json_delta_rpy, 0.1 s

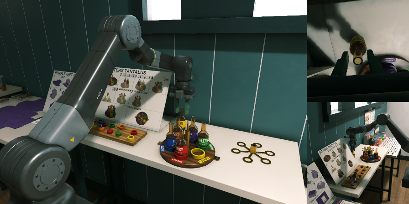R 725 -91 97, 0 0 -100, 0 -100 0, 38. Base. Camera -147 -441 494, 81 47 -35, 49 -87 -2

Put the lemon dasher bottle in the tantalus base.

{"arm": {"grip": 0.00}}
